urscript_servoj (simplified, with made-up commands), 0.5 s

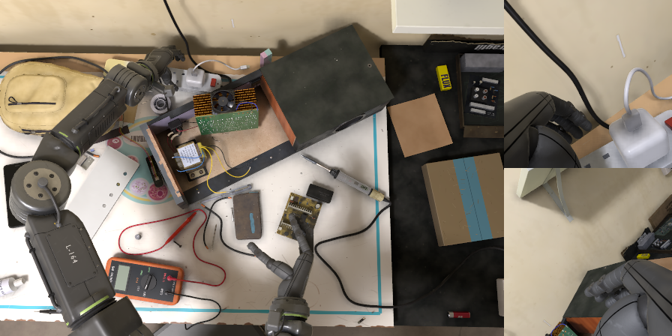R joints 125 3 -111 123 -161 55 24, 394 217 317, 5 96 -27, 99 -7 -8, 76, tips 13 -6 104, 18 81 107, 3 84 105, -10 85 102, -24 85 88. L joints -55 94 25 68 105 -21 27, 467 666 50, 23 -20 -95, -72 -69 -3, 62, tips 13 -2 105, 18 -77 105, 3 -77 105, -10 -78 102, -24 -80 90. Torso joints 631. Camera 332 201 1191, 11 15 -98, 79 -62 0
right: servoj([2.1759, 0.0585, -1.9438, 2.1444, -2.8117, 0.9522, 0.4128])
right: rq_move(15)
right: set_thumb([0.013, -0.006, 0.104])
right: set_index([0.018, 0.081, 0.107])
right: set_middle([0.003, 0.084, 0.105])
right: set_ring([-0.010, 0.085, 0.102])
right: set_little([-0.024, 0.085, 0.088])
left: servoj([-0.9658, 1.6423, 0.4388, 1.1932, 1.8296, -0.3611, 0.4676])
left: rq_move(58)
left: set_thumb([0.013, -0.002, 0.105])
left: set_index([0.018, -0.077, 0.105])
left: set_middle([0.003, -0.077, 0.105])
left: set_ring([-0.010, -0.078, 0.102])
left: set_little([-0.024, -0.080, 0.090])
set_torso([0.631])

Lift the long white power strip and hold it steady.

right: servoj([1.8540, -0.0123, -1.8758, 1.8524, -2.8586, 0.6476, 0.0919])
right: set_index([0.018, 0.085, 0.105])
left: servoj([-1.1704, 1.7391, 0.4220, 1.1276, 2.2578, -0.2079, 0.1876])
left: rq_move(54)
left: set_thumb([0.013, -0.001, 0.105])
left: set_index([0.018, -0.078, 0.105])
left: set_middle([0.003, -0.078, 0.105])
left: set_ring([-0.010, -0.079, 0.102])
set_torso([0.632])
